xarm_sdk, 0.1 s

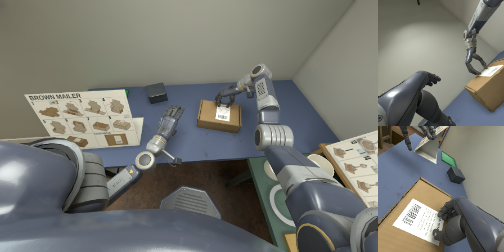R 627 -82 876, -5 0 -100, 9 100 0, 30, tips 15 24 125, 21 69 125, 4 70 125, -12 70 122, -27 72 109. L 427 134 935, 78 -12 -61, -59 17 -79, 96, tips 15 12 123, 21 -105 124, 4 -106 125, -13 -106 121, -28 -104 102. Base. Head 12 57. Camera 101 15 1426, 53 11 -84, 20 -98 0
right.set_servo_cartesian([627.1, -81.9, 875.9, -179.7, -2.8, 174.8])
right.set_gripper_position(267)
right.move_thumb(15.4, 24.3, 124.5)
right.move_index(21.0, 69.5, 125.5)
right.move_middle(4.1, 69.6, 125.0)
right.move_ring(-12.3, 69.9, 121.9)
right.move_little(-27.4, 72.0, 109.3)
left.set_servo_cartesian([427.4, 134.0, 935.1, -127.8, 3.7, -101.3])
left.set_gripper_position(850)
left.move_thumb(14.9, 12.5, 122.8)
left.move_index(21.0, -105.4, 124.3)
left.move_middle(3.7, -106.5, 125.4)
left.move_ring(-12.8, -106.3, 121.3)
left.move_little(-28.3, -104.3, 102.3)
base.move(0.0, 0.0, 0.0)
head.move(11.6, 57.3)

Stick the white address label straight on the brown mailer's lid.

right.set_servo_cartesian([619.7, -82.8, 882.7, -179.6, -2.9, 174.7])
right.set_gripper_position(266)
right.move_thumb(15.7, 24.0, 125.1)
right.move_index(20.9, 70.3, 125.4)
right.move_middle(4.0, 69.1, 125.2)
right.move_ring(-12.2, 70.7, 122.0)
left.set_servo_cartesian([427.9, 135.3, 935.2, -127.7, 3.7, -101.1])
left.move_thumb(14.9, 12.7, 122.8)
left.move_index(20.9, -105.0, 124.5)
left.move_middle(3.7, -105.8, 125.1)
left.move_ring(-12.8, -106.5, 121.3)
left.move_little(-27.5, -103.8, 102.4)
base.move(0.0, 0.1, 0.0)
